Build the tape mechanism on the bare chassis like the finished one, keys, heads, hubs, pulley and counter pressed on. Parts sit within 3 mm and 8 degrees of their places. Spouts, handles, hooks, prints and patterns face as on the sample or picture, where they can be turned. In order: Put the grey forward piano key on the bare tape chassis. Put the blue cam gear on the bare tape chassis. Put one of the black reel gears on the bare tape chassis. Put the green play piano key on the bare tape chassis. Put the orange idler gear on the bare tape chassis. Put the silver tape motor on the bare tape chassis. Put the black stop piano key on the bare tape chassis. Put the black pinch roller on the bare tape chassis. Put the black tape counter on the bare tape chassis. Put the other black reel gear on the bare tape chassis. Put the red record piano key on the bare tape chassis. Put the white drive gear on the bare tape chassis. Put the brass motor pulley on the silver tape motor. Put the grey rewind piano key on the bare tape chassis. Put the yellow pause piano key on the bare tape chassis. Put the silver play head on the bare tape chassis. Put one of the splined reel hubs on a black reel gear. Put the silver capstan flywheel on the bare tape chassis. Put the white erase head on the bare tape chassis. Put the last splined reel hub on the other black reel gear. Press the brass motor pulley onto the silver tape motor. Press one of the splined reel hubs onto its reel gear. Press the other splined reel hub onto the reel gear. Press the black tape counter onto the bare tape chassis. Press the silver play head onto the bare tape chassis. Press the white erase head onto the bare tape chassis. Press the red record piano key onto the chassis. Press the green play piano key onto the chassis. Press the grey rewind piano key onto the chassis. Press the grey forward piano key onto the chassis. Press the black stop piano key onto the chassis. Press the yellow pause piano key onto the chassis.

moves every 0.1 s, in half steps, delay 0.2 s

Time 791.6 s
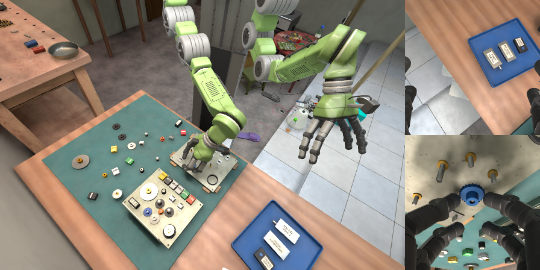C553 R504658337458591499502500400023t518480646i518520647m482519647r482481646e504590410 L596601316514577438403500477126t518574647i518426647m482426647r482574647e577605412

R492476507
R473474518
R441484536502498499500
R415494552502494499500
R401498557500494500500
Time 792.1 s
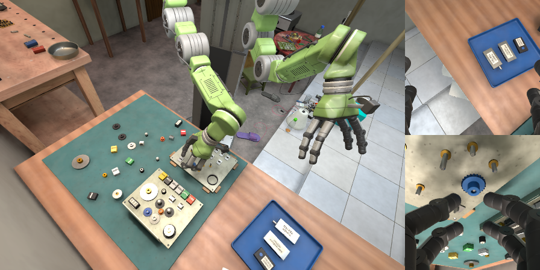C553 R501655339458591499502500400023t518481646i518520646m482519647r482481646e500593415 L596601316514577438403500477126t518574647i518426647m482426647r482574647e577605412

R400500558501494502500
R400500558501494502500
R401500557501494502500
R401500557501496502500
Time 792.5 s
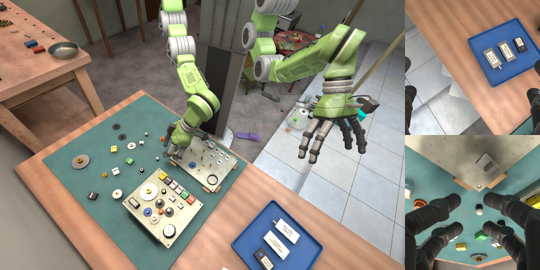C553 R481654350459591497507499400023t518481646i518520646m482519647r482481646e489603429 L596601316514577438403500477126t518574647i518426647m482426647r482574647e577605412

R401500557503496501500
R400500558503494501500
R400500559501494502500
R402500559501496502500
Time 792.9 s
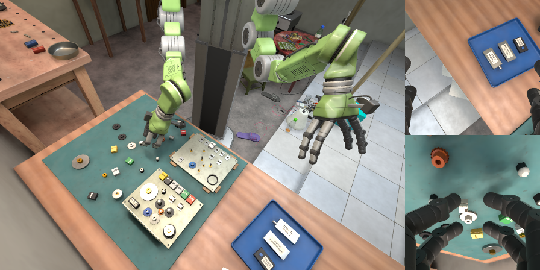C553 R461654361459591495511500401023t518481646i518520646m482519647r482481646e481609442 L596601316514577438403500477126t518574647i518426647m482426647r482574647e577605412

R401498557500496500500
R401500557500494500500
R405500555501494502500
R409500554501494502500
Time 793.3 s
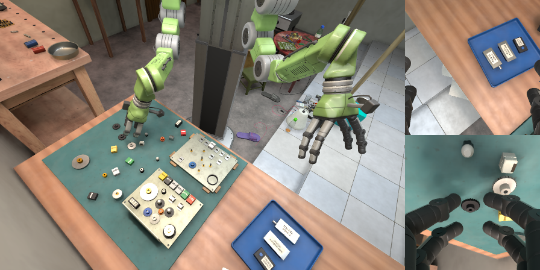C553 R441654373459591494515500401023t518481646i518520646m482519647r482481646e476613453 L596601316514577438403500477126t518574647i518426647m482426647r482574647e577605412

R426504544
R451512528501498502500
R476514515
hold
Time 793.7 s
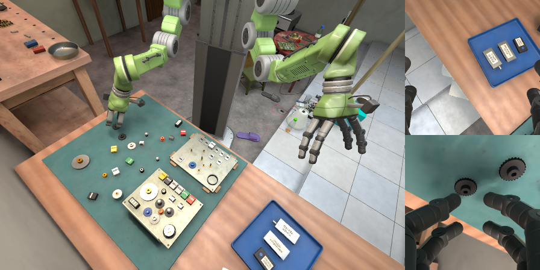C553 R424655382459591492518500402023t518481646i518520646m482519647r482481646e473615459 L596601316514577438403500477126t518574647i518426647m482426647r482574647e577605412

hold
hold
hold
hold
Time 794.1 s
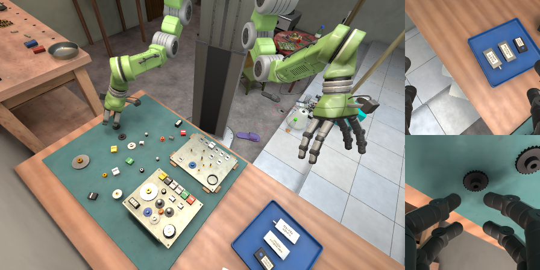C553 R422657383459591493519500402023t518481646i518520646m482519647r482481646e473615459 L596601316515577438403500477126t518574647i518426647m482426647r482574647e577605412

R499508498
R498516494498498501500
R498522494
R497522499
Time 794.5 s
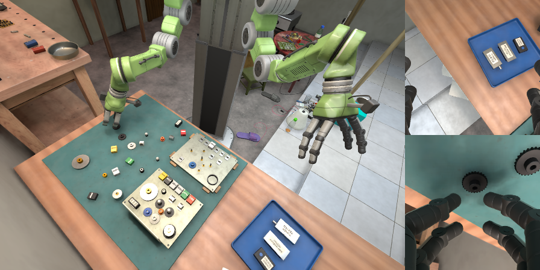C553 R422658383459591492519500402023t518481646i518520646m482519647r482481646e473616459 L596601316515577438403500477126t518574647i518426647m482426647r482574647e577605412

R500518500
R500512500
R501506502
hold
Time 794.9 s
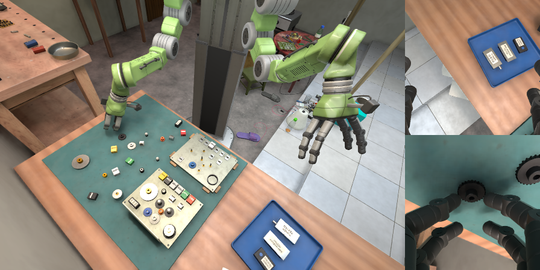C553 R422662382458591492519500402023t518481646i518520646m482519647r482481646e473617459 L596601316515577438403500477126t518574647i518426647m482426647r482574647e577605412

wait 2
Rt500504500i500496500m500495500r500505500
hold
Rt500504500i500496500m500495500
Rt500504500i500496500m500495500r500505500
